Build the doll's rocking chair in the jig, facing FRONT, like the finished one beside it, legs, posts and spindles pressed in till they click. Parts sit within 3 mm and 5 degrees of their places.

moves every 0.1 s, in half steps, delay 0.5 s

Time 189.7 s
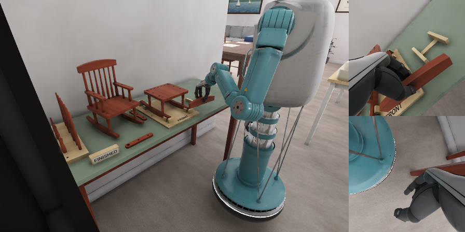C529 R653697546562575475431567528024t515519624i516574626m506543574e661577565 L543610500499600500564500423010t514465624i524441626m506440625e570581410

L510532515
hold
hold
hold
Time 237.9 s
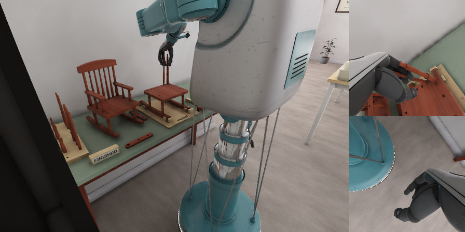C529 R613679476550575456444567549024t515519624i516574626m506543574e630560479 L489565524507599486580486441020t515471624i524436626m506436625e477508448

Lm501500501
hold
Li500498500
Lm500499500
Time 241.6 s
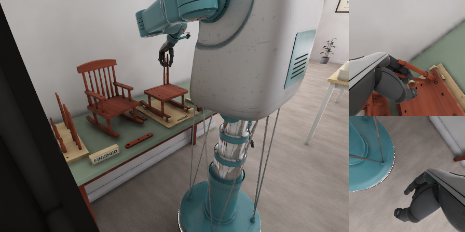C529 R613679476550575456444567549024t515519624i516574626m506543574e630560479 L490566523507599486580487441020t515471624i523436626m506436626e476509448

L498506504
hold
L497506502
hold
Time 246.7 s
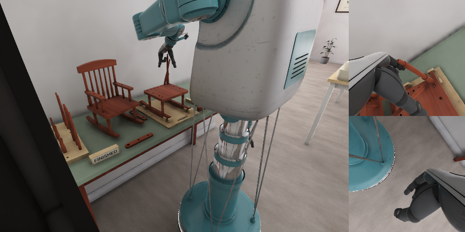C529 R613679476550575456444567549024t515519624i516574626m506543574e630560479 L489568524511599492580487441072t515512623i515394624m506456574e474511446

Li502500500m500500506
Li505500500m499494525
Li507500500m499470545
Li506498500m498445543
Lm501445524
Li502496499m503468505
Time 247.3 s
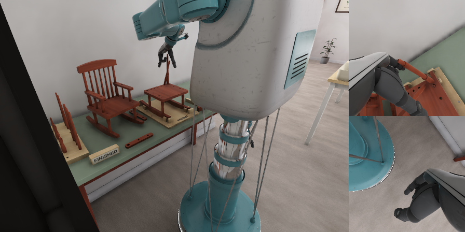C529 R613679476550575456444567549024t515519624i516574626m506543574e630560479 L489568524511599492580487441072t515512623i515394624m506456574e474511446

Lm502486499
hold
L502498496504500500500
L505490485514500503500
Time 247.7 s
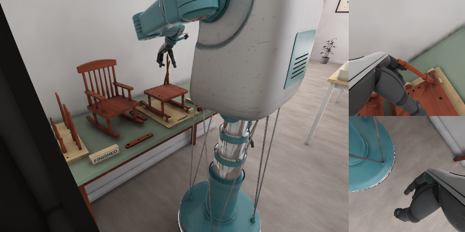C529 R613679476550575456444567549024t515519624i516574626m506543574e630560479 L489568524511599492580487441083t515512623i522398625m503430620e474511446

L508482471525500505500
L510476460530500507500
L508476457532500505500e450506452
L501480457533502507500e453506449
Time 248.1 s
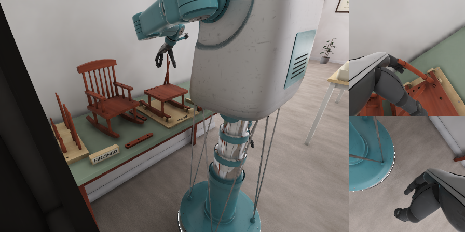C529 R613679476550575456444567549024t515519624i516574626m506543574e630560479 L489568524511599492580487441096t515512623i524394624m506395625e474511446

L496488460533504507500e457512449
L493498467529504505500
L492504477524502504500
L493504490
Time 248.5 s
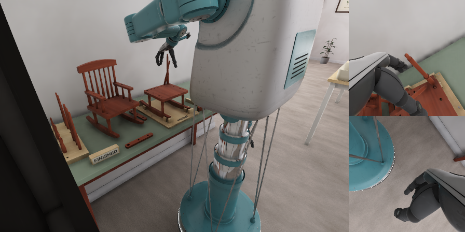C529 R613679476550575456444567549024t515519624i516574626m506543574e630560479 L490565519508599508580499440096t515512623i524394624m506394625e466513439

L498502497
L500500500500500500500
hold
L500502500t500499500i500501500m500501500
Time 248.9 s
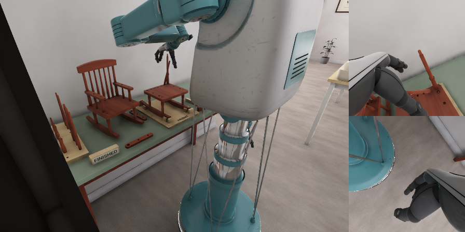C529 R613679476550575456444567549024t515519624i516574626m506543574e630560479 L490562512504595532578517440096t515512623i524394624m506394625e457516428

L497520499508502502500t500494501i500506501m500506500
L492544498517504504500t500489501i500511501m500512500
L484568498528506506500t500485501i500514501m500512500e499544462
L479580501533508507500t500487500i500512500m500512500e506554458
L482578505532510505500t500488500i500511500m500512500e509552463
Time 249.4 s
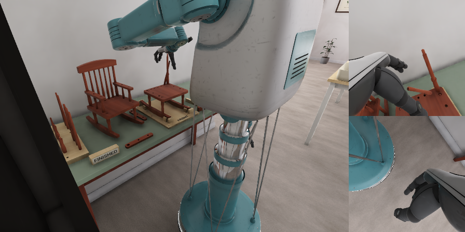C529 R613679476550575456444567549024t515519624i516574626m506543574e630560479 L489562511503593537578521441096t515512623i524394624m506394625e456517426

L484566508525508505500t500487500i500511500m500512500
L490540507517506504500t500486500i500512500m500512500
L498516504t500489500i500512500m500512500
Lt500491500i500512500m500512500
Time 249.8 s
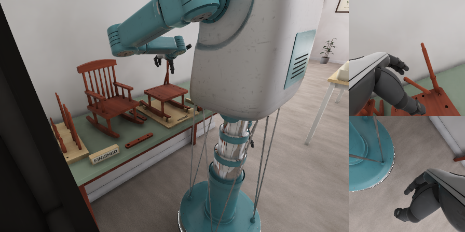C529 R613679476550575456444567549024t515519624i516574626m506543574e630560479 L487570511502588547576529442081t515501624i524406626m506405625e456523421

L500500500t500492500i500506500m500505500
Lt500498500i500505500m500505500
Lt500497500m500504500
Lm500502499
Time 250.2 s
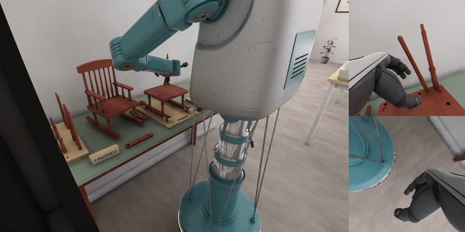C529 R613679476550575456444567549024t515519624i516574626m506543574e630560479 L484583513502578562571542444050t515485624i524420626m506420625e458532416

Lt500499500m501501500
L504506514t500498500i500502500m500501500
L511514528498498501500i500501500m500501500
L515520538
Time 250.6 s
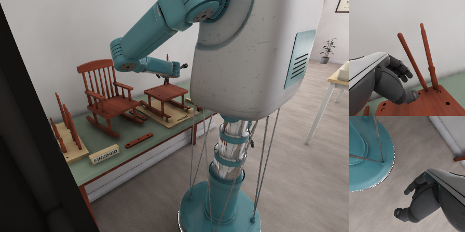C529 R613679476550575456444567549024t515519624i516574626m506543574e630560479 L484583513502578563571543444030t515476624i524431626m506430626e458532415

L515520538
L511514524e520502523
L505506508
hold
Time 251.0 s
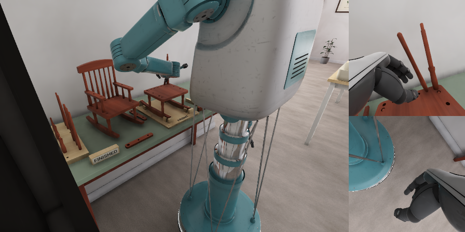C529 R613679476550575456444567549024t515519624i516574626m506543574e630560479 L484584514502578563571543444027t515475625i524433626m506433625e459532416

Lt500498500i500503500m500501500
Lt500495500i500506500m500504500
Lt500495500i500506500
Lt500495500i500506500m500504500
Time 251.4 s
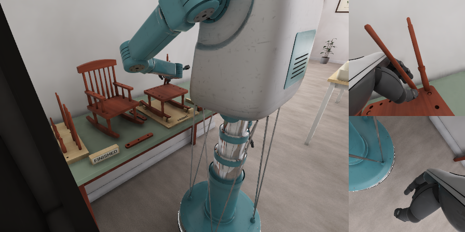C529 R613679476550575456444567549024t515519624i516574626m506543574e630560479 L487588521502578562572542445025t515473625i524434626m506433625e465535422

Lt500495500i500506500m500504500
Lt500495500i500506500m500504500
Lt500495500i500507500m500505500
Lt500500499i500502499m500505500
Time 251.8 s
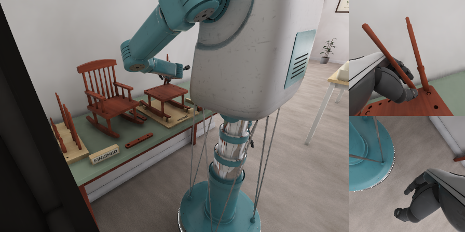C529 R613679476550575456444567549024t515519624i516574626m506543574e630560479 L487588521502578562572543445021t515471625i524436626m506435625e465534423

Lm500505500
Lt500494498i499504498m500500499
Lt501489498i499506499m500500499
Li499505499
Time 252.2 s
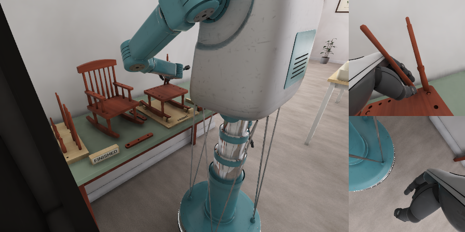C529 R613679476550575456444567549024t515519624i516574626m506543574e630560479 L487588521502578562572543445009t515466625i524443626m506440625e465534423

Lt501492498m500503499
Lm500504498
Li499505498
hold
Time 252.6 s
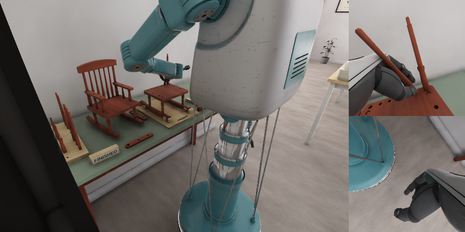C529 R613679476550575456444567549024t515519624i516574626m506543574e630560479 L487588521501578562572543445006t515466624i524446625m506444625e465534423

hold
L501490494
L503482491
L502484492
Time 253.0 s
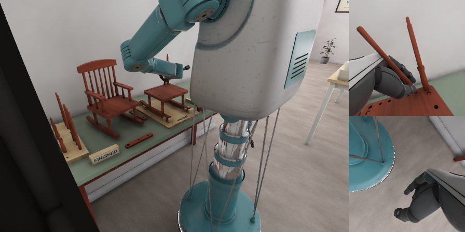C529 R613679476550575456444567549024t515519624i516574626m506543574e630560479 L487588521502578562572543445004t515463624i524447626m506442625e465534423

hold
hold
hold
L501484502497500499500
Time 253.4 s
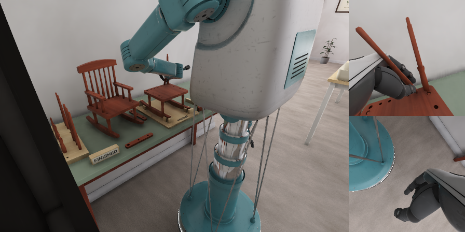C529 R613679476550575456444567549024t515519624i516574626m506543574e630560479 L487587521502578562572543445004t515463624i525447626m506442625e464534422

L501468502494498499500
L496466505489494498500
L494476509483490496500
L492482517480486494500
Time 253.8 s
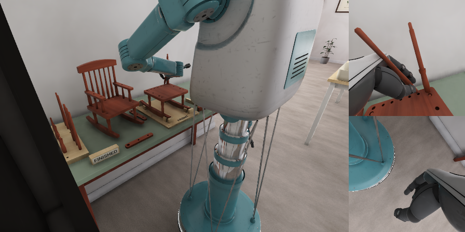C529 R613679476550575456444567549024t515519624i516574626m506543574e630560479 L488585520502578562572543445004t515463624i525447626m506442625e463533422

L491490523477486494500e514474541
L490502528475486495500e522476545
L487512532475486495500t501492497i498504499e530482547
L491516530477488494500t501491497m500504498
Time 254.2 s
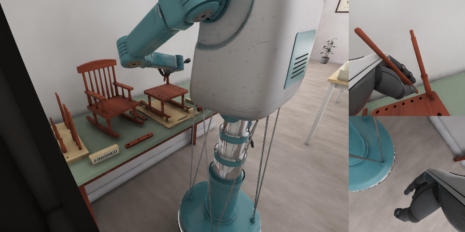C529 R613679476550575456444567549024t515519624i516574626m506543574e630560479 L487580520501582558574538444004t515463624i525447626m506442625e462531423

L495512522482492495500t502490497i498505498m500505498
L499506513491496497500
hold
hold
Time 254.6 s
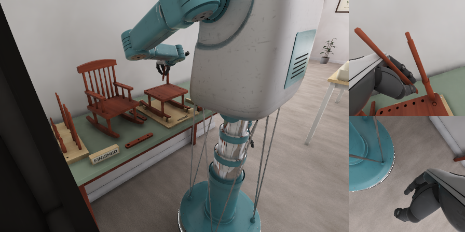C529 R613679476550575456444567549024t515519624i516574626m506543574e630560479 L485579525499590543581526447004t515463624i525447626m506442625e465526430

hold
L510512489502500503500t501488496i498507498m499506497
L519524478505500504500t501487496
L515522483
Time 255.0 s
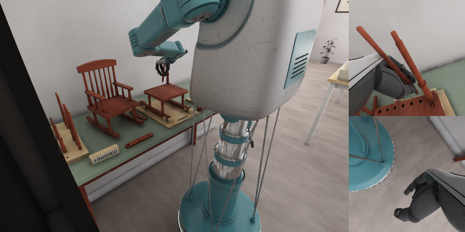C529 R613679476550575456444567549024t515519624i516574626m506543574e630560479 L484582528500594533584518449003t515463624i524447626m507442625e470524437

L506512494
L502506499
L503504498
L504504495
hold
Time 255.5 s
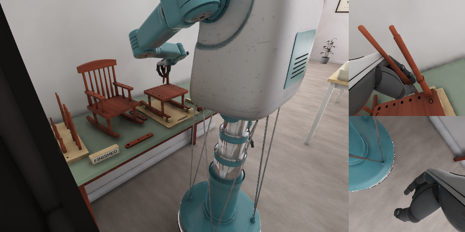C529 R613679476550575456444567549024t515519624i516574626m506543574e630560479 L486584526499594535584520449003t515463624i524447626m506442625e471526436

L498502501494500494500
L493502507488500489500
L489502509484500486500
L488502510484500486500
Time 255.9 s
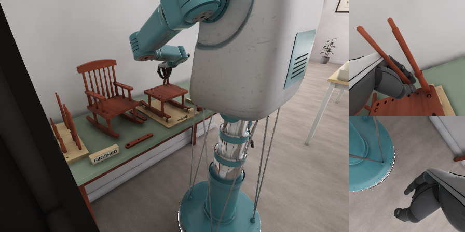C529 R613679476550575456444567549024t515519624i516574626m506543574e630560479 L487586525499594535584520449003t515462624i524447626m506442625e471528435

L491504508487500487500
L493504507492500491500
L495504503495500496500
L498504501
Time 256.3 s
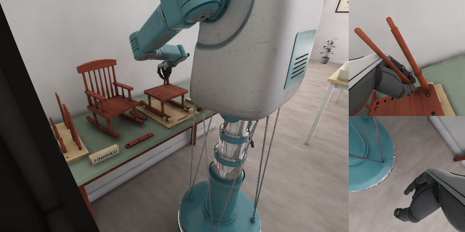C529 R613679476550575456444567549024t515519624i516574626m506543574e630560479 L487586526502595532584515448003t515462624i524447626m506442625e471527435

hold
hold
L499506498
L499508498
